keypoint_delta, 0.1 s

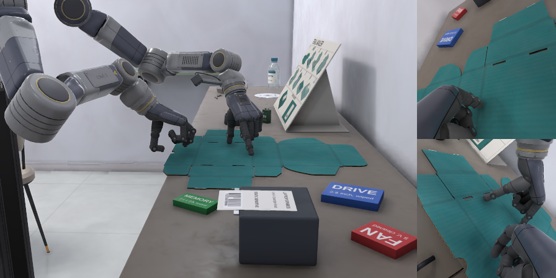R -92 325 1100, 8 100 2, 94 -8 34, 30, tips 16 16 107, 16 78 107, 6 43 74, -10 40 66, -22 39 59. L 79 328 1149, -1 100 2, -42 -2 91, 72, tips 15 12 123, 15 -106 123, 6 -43 74, -10 -40 66, -22 -39 60. Base. Camera 342, 0 26 97, 100 1 0

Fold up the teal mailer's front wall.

R501507499503499502495500499t500500500i500500500m500500500r500500500l500500499 L499513501503501496499500505t500500500i500501501m500500500r500500500l501501501 B500500500
